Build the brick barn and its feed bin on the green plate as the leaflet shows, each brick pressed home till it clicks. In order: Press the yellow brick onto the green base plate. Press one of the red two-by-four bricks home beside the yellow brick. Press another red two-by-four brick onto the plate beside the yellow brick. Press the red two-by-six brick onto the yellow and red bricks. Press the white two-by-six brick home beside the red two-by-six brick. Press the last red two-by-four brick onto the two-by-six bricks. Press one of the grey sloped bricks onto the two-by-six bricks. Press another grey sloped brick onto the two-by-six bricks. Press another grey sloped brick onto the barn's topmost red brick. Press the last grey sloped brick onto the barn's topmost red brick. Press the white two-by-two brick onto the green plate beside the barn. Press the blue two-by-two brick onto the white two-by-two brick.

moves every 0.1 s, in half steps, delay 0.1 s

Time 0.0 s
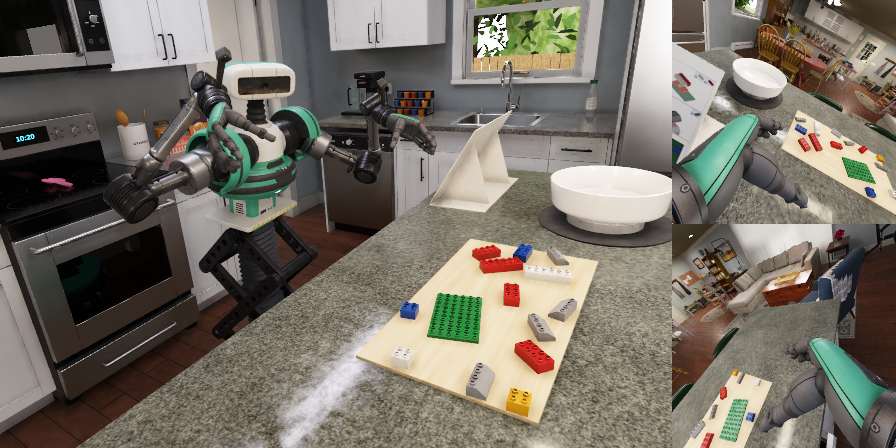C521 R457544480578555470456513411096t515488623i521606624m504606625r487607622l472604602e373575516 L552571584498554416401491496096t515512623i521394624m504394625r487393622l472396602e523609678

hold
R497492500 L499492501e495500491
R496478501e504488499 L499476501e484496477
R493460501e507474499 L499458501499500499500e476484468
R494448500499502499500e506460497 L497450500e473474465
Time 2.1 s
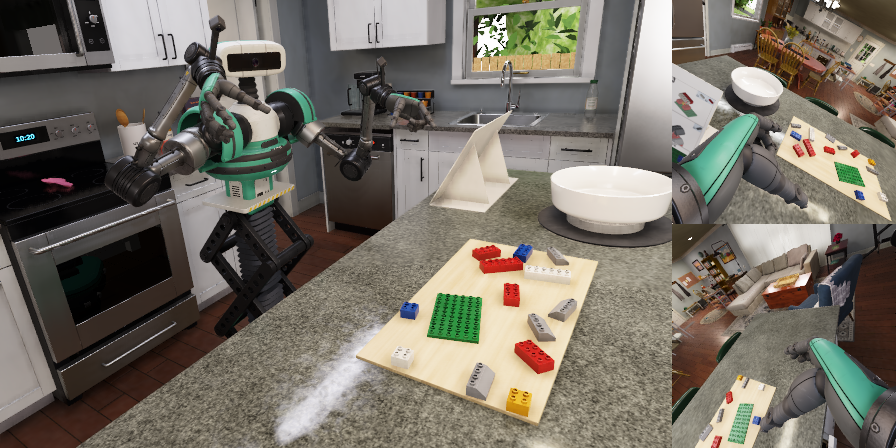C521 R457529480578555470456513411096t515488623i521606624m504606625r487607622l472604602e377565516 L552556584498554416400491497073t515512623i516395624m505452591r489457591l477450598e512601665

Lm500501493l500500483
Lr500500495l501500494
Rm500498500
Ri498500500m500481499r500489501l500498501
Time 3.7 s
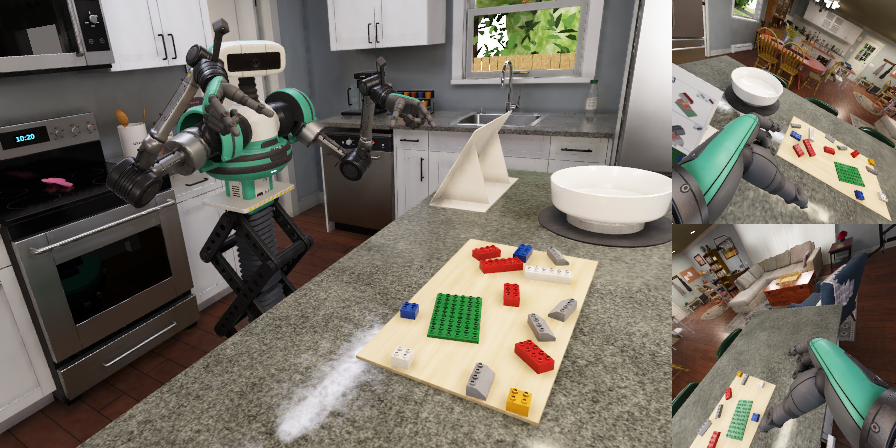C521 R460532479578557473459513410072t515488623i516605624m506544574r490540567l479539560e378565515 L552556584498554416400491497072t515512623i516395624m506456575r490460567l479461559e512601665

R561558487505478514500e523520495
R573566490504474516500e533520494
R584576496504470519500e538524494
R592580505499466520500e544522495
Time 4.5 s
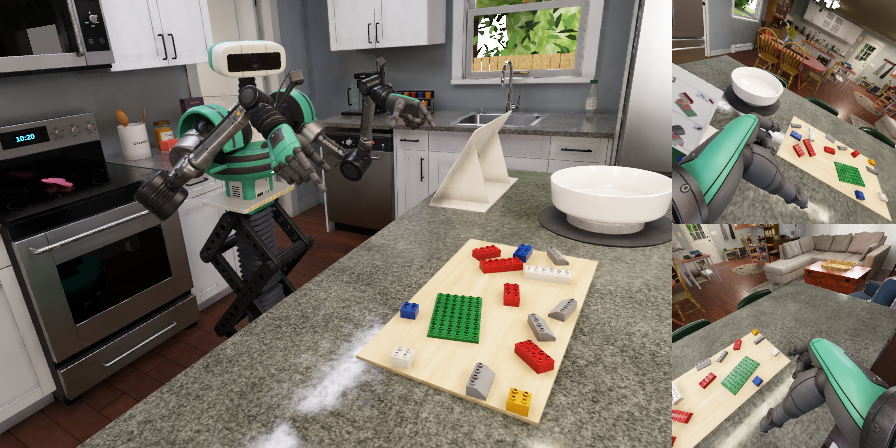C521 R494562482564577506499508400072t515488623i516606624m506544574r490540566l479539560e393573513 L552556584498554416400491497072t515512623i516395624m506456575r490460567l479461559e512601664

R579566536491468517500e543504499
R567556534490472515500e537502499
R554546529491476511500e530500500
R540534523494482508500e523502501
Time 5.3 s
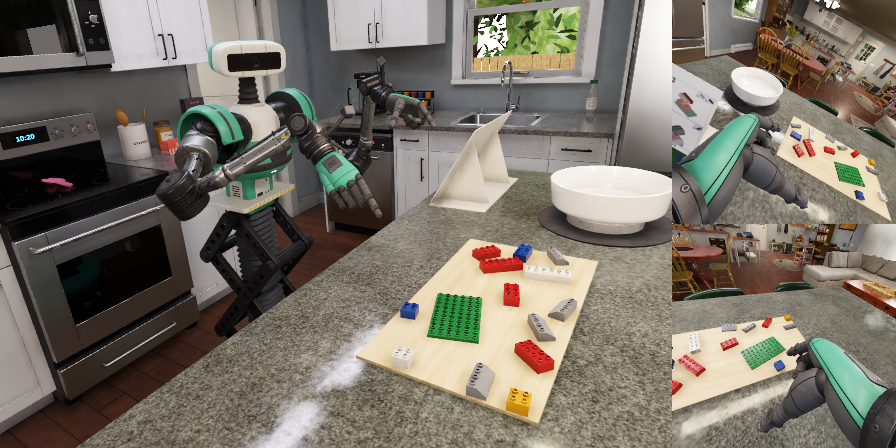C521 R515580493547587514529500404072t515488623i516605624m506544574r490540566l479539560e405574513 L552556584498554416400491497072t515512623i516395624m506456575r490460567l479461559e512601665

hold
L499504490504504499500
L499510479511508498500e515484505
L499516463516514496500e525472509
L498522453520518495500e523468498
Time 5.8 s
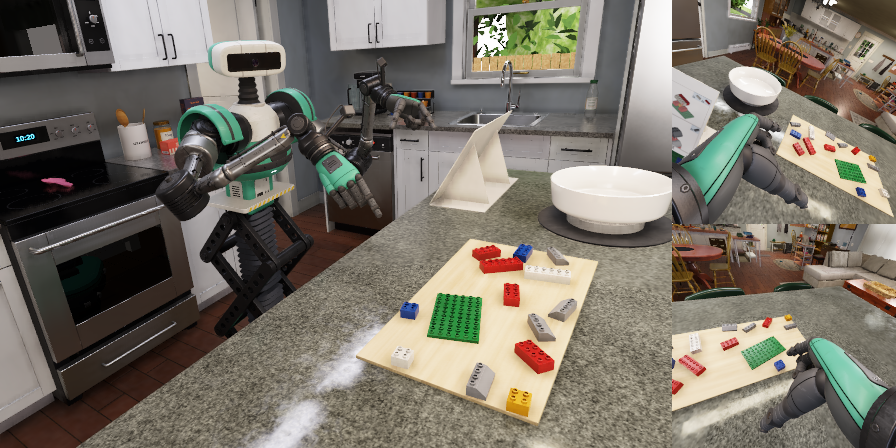C521 R515580493548587515529500404072t515488623i516605624m506544574r490540566l479539560e405574513 L551557582496557418400492499072t515512623i516395624m506456575r490460567l479461559e513600665

L499530446524522494500
L498534442526524492500
R500500500 L498540442524522491500
L495542442523522490500e512472483
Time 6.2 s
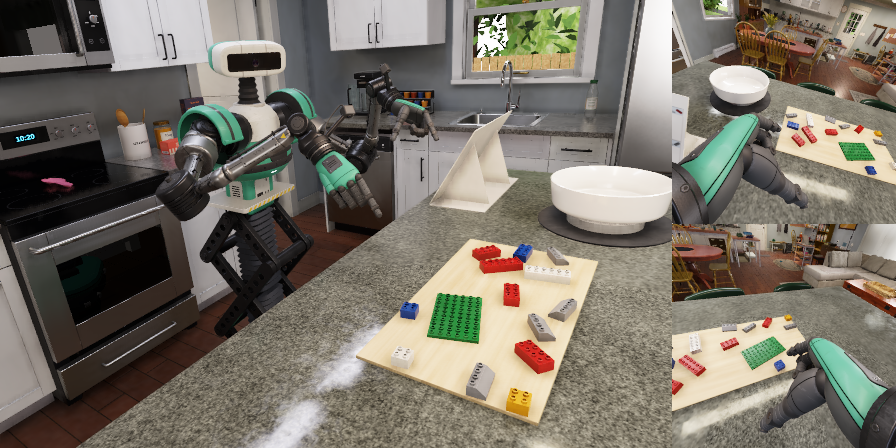C521 R515580493548587514529500404072t515488623i516606624m506544574r490540566l479539560e405575513 L551564571487570430401495514072t515512623i516394624m506456575r490460567l479461559e517594662

L495542445522520491500e516466491
L498542453520518489500e509472486
L499538460516514491500e502482482
L496530466513512493500e505484487
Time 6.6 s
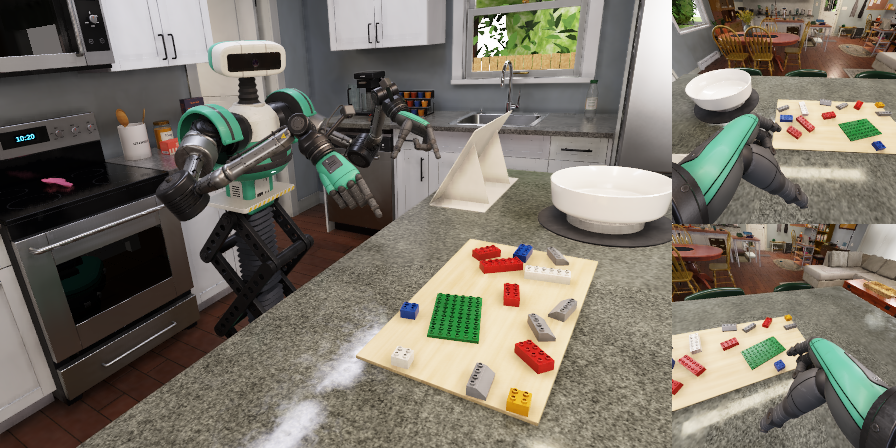C521 R515580493548587515529500404072t515488623i516606624m506544574r490540566l479539560e406574513 L550574560483582446404499528072t515512623i516394624m506456575r490460567l479461559e519587659

L497522476509508495500e507482496
L501514486504506496500e507486502
L500506494e504492502
hold
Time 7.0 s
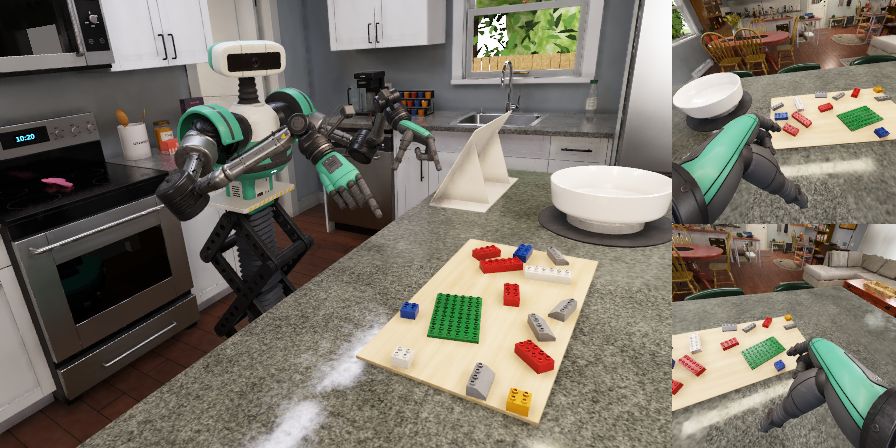C521 R515580492548587515529500404072t515488623i516606624m506544574r490540566l479539560e406574513 L549579554483587453406500535072t515512623i516394624m506456575r490460567l479461559e520584657

L499498501500500500500
hold
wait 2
B500496506
B501488517
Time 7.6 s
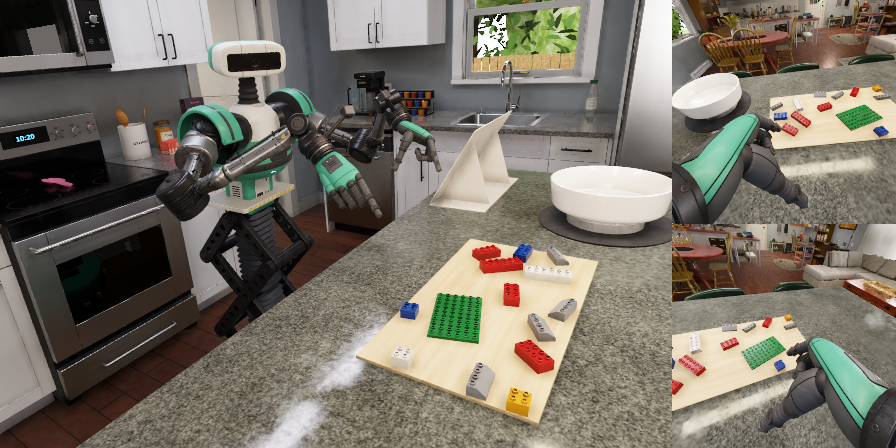C521 R515580493548587515529500404072t515488623i516606624m506544574r490540566l479539560e406575513 L549579554483587453406500535072t515512623i516394624m506456575r490460567l479461559e521584657

B503479531
B504472542
B505465552
B506459561
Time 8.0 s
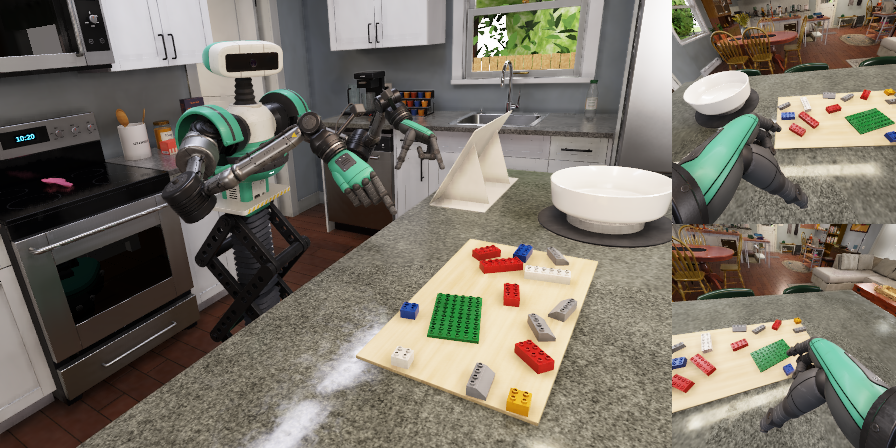C521 R523580494546587518537500407072t515488623i516606624m506544574r490540566l479539560e413575504 L553579558486587452404500527072t515512623i516394624m506456575r490460567l479461559e516584658

B507454569
B508451574
B508449577
B508448578
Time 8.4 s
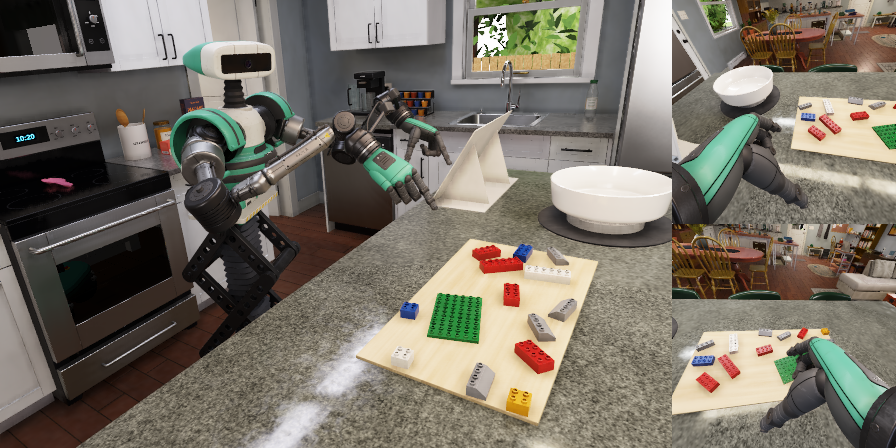C521 R543580498542587527554500416072t515488623i516606624m506544574r490540566l479539560e433575486 L559579567496587450400500508072t515512623i516394624m506456575r490460567l479461559e503584657

B508449577
B508451573
B508455567
B506460560
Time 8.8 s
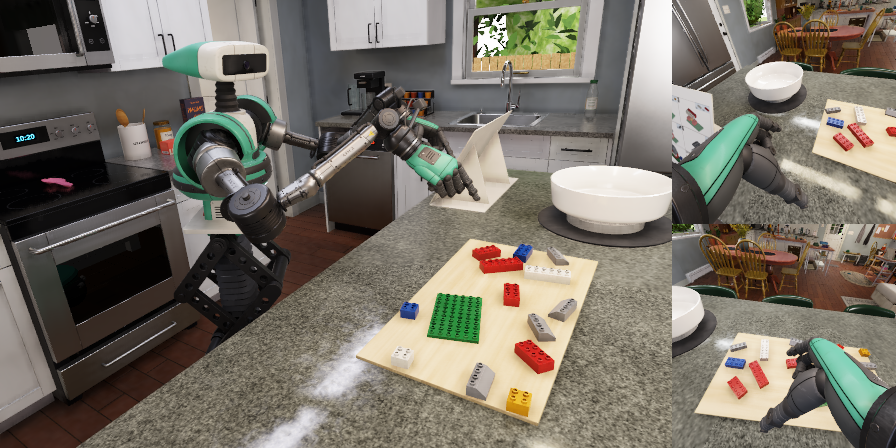C521 R564580506534587536572500430072t515488623i516606624m506544574r490540566l479539560e460575471 L564579577508587451401500485072t515512623i516394624m506456575r490460567l479461559e489584653

B505467551
B503473541
B502481529
B501489516
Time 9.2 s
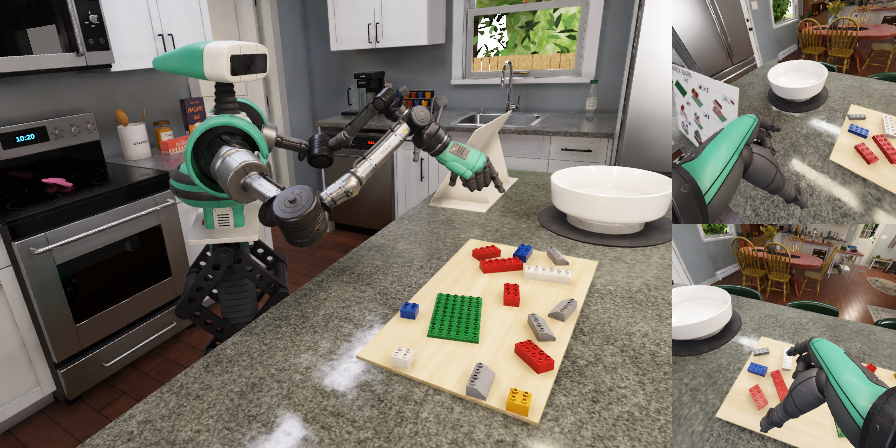C521 R578580516528587541582500443072t515488623i516606624m506544574r490540566l479539560e480575465 L567580586515587453405500470072t515512623i516394624m506456575r490460567l479461559e481584649

hold
hold
hold
hold
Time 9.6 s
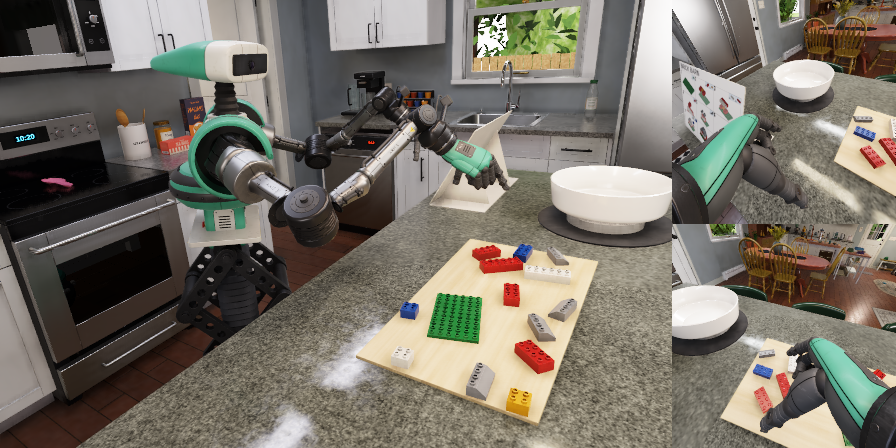C521 R580580518527587542583500445072t515488623i516606624m506544574r490540566l479539560e484575464 L567580587517587453406500467072t515512623i516394624m506456575r490460567l479461559e479584648

hold
hold
hold
hold
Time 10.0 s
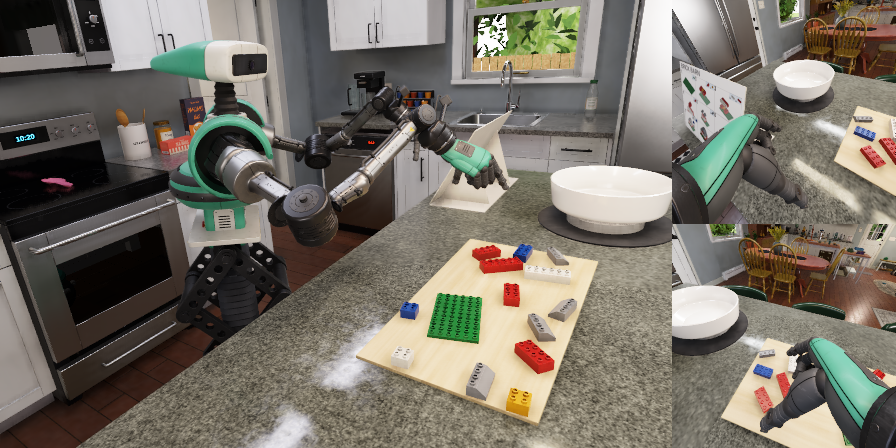C521 R580580518527587542583500445072t515488623i516606624m506544574r490540566l479539560e483575464 L567579587517587453406500467072t515512623i516394624m506456575r490460567l479461559e479584648

hold
R495502480497500503500t500505501i500496501 L481500509500508500500
R493506454491500505500t500510501i500490501 L463500518500516500500
R490510427484498509500t500512501i500489501 L441504530500526500500
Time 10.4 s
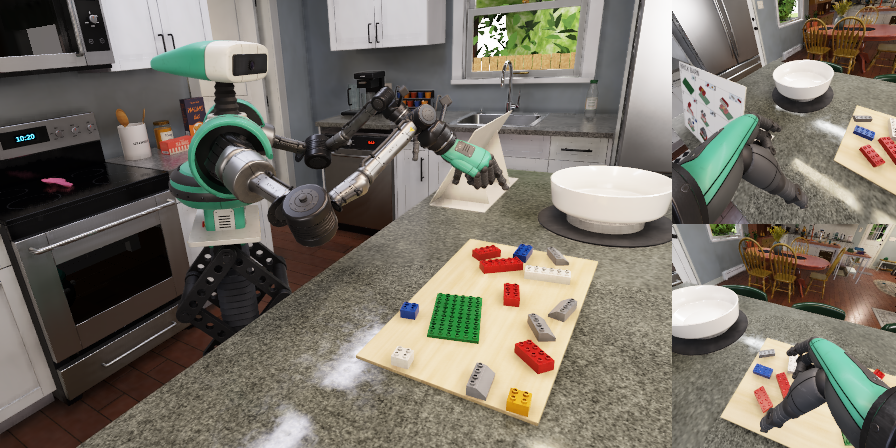C521 R580580518527587541583500445072t515488623i516605624m506544574r490540566l479539560e483574463 L567579588516587453405500468072t515512623i516394624m506456575r490460567l479461559e479584649

R485512410481498512500t500513500i500487500 L424506538500534500500
R484516400480498513500t500512500i500487500 L413512545500538500500
R486518396478498515500t500513500i500487500 L412518546500540500500
R484520395478498515500t500507500i500494500 L411528545501540501500
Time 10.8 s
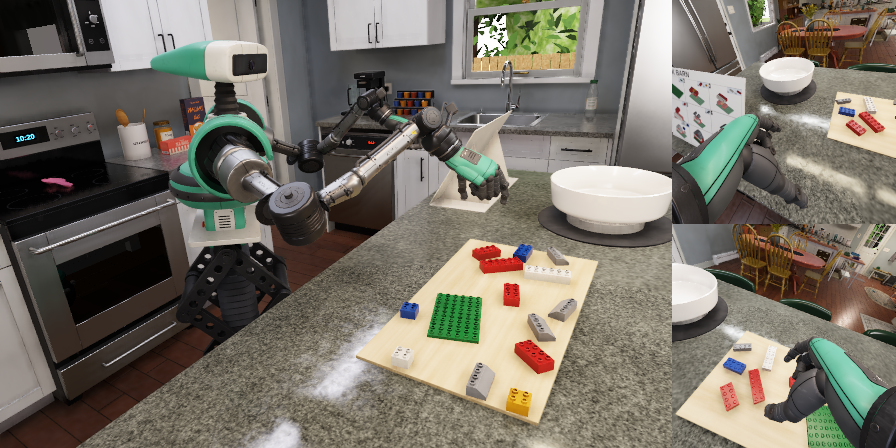C521 R577584498519594530584500446046t515505624i516588625m506544574r490540566l479539560e477571457 L551581596505587450400501491072t515512623i516394624m506457575r490460567l479461559e470591661

R484522395477500513500t501520498i501482498m500500498r500500498l500500498 L412534543501540501500
R486524396477500513500t500503500i500496500m501500500r500500499l500500499 L416540542501538501500
R485526399478498515500t500501500i500498500 L422542540500536500500
R484528398478498515500t499495501i499506501m500500501r500500501l500500501 L434538534499530501500
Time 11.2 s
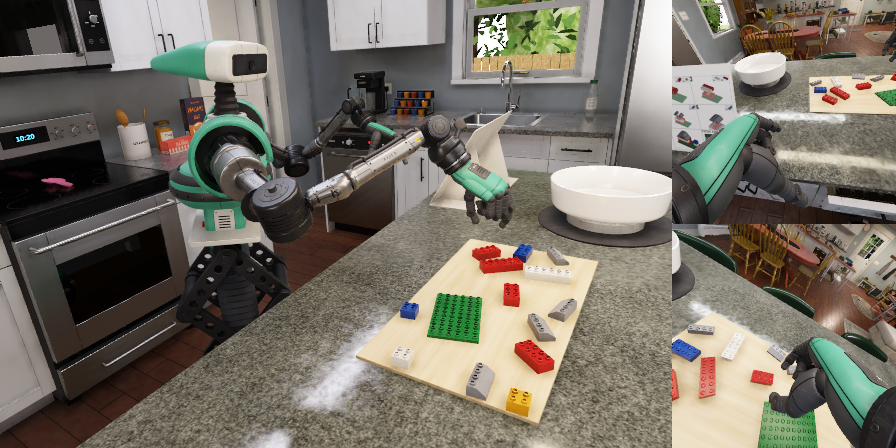C521 R574589475509599514585500447022t516521624i516572624m506544573r490540565l479539559e471567453 L532588605491587452402501519072t515512623i516394624m506457575r490460567l479461559e455597672

R486530396477498513500 L447532528500524503500
R487532398478500512500 L463524518501518501500
R485534399478500512500 L477516510501512501500
R485536399477498513500 L488508505
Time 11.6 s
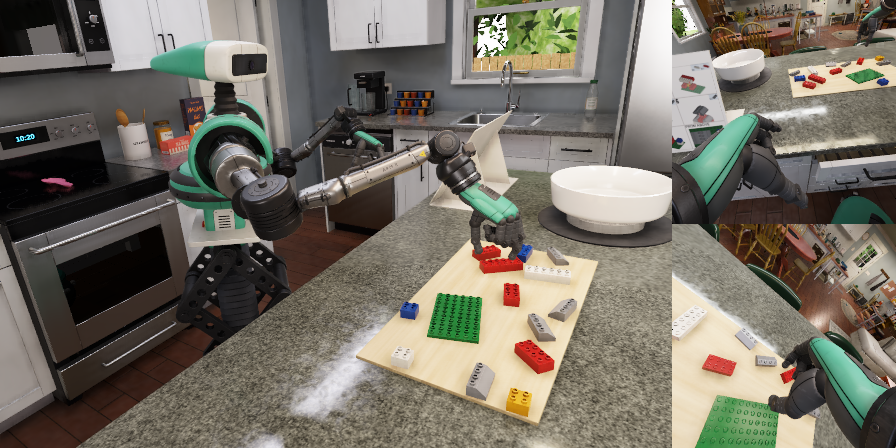C521 R571596452498600498585500448030t515516625i515578625m506544574r490540566l479539560e467564451 L520595611483587454407501536072t515512623i516394624m506457575r490460567l479461559e443599677

R485536399477498513500 L496504501499502501500
R487538400478500512500 L500500500
R485540402478500512500
R485542402478498512500
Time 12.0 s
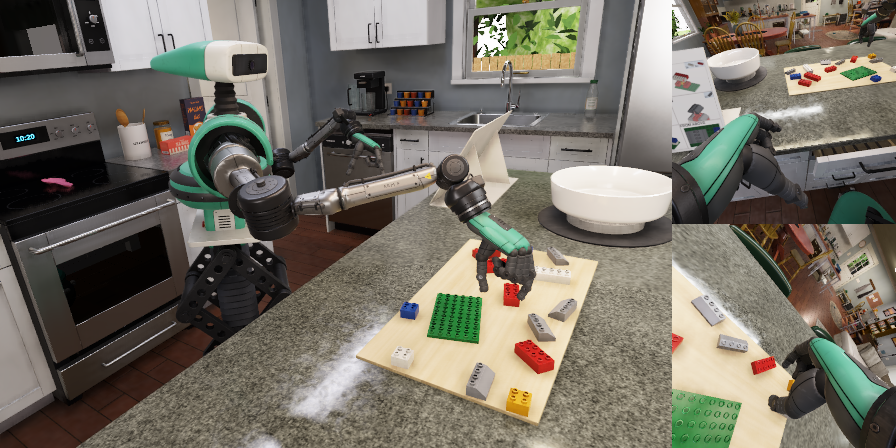C521 R568604430489598482586500449030t515516625i515578625m506544574r490540566l479539560e466565450 L518596612481587454408500539072t515512623i516394624m506457575r490460567l479461559e442599678

R485544402478498512500e510504505
R487544406480498511500e515508508
R488540413480500511500
R489536426483500508500
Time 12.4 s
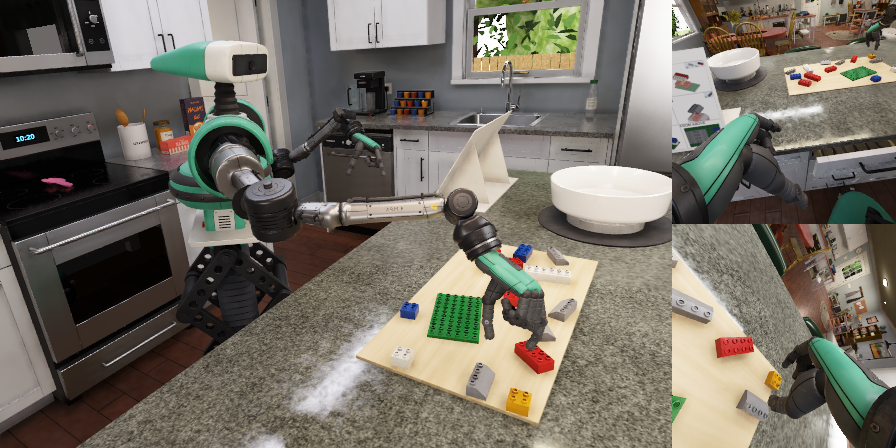C521 R564613408481593467586500450030t515516625i515578625m506544574r490540566l479539560e468566451 L518596612481587454408500539072t515512623i516394624m506457575r490460567l479461559e442599678

R492530442487498507500
R494520459490498504500
R495512474491500503500
R499506487
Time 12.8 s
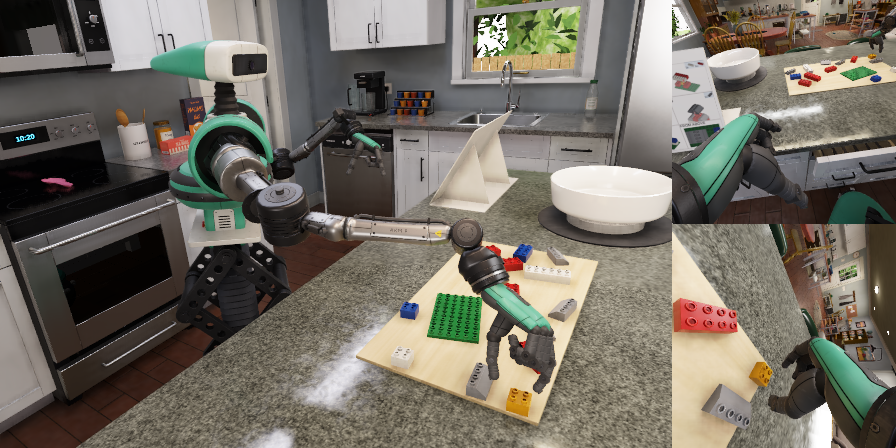C521 R562620395476588458587500450030t515516625i515578625m506544574r490540566l479539560e473570454 L518596612481587454408500539072t515512623i516394624m506457575r490460567l479461559e442599678

hold
hold
hold
hold
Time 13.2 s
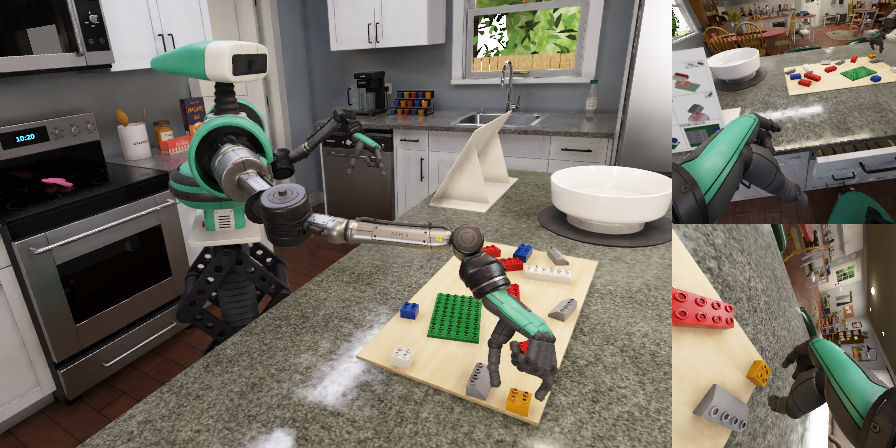C521 R562621393475587456587500450030t515516625i515578625m506544574r490540566l479539560e473570455 L518596612481587454408500539072t515512623i516394624m506457575r490460567l479461559e442599678

R508508509500498500500
R515518516501494501500
R514528515
R507534507
R501534501
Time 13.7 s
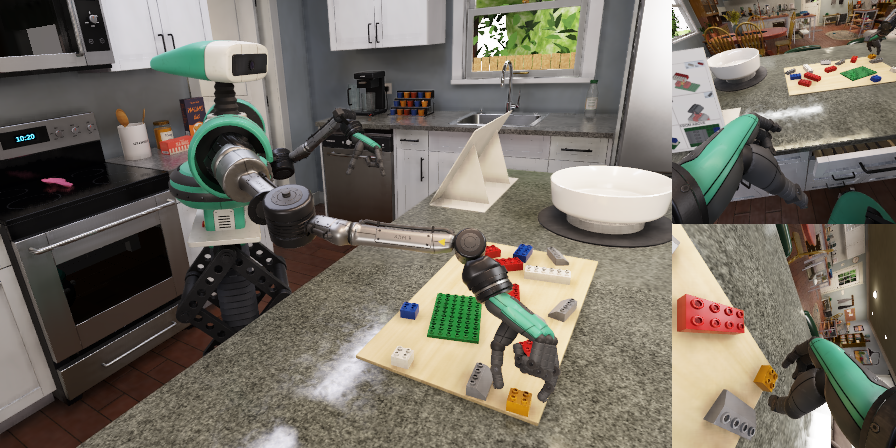C521 R565624395476587456588501453030t515516625i515578625m506544574r490540566l479539560e475572456 L518596612481587454408500539072t515512623i516394624m506457575r490460567l479461559e442599678

R500530500
R500522500
R499516501
R497514500
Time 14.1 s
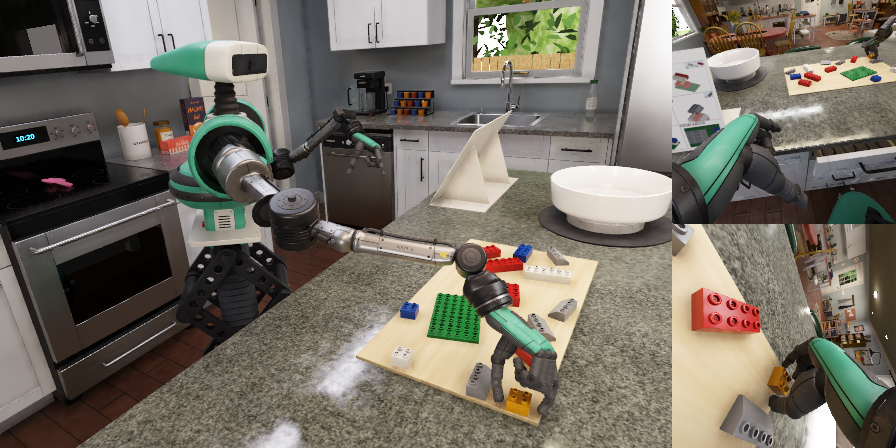C521 R565630396476587456588500453030t514515625i515578625m506544574r490540566l479539560e477574458 L518596612481587454408500539072t515512623i516394624m506457575r490460567l479461559e442599678

Rt503500500
Rt505499500
hold
R499508496t505503501i500497500
R499496496t504504501i500495500
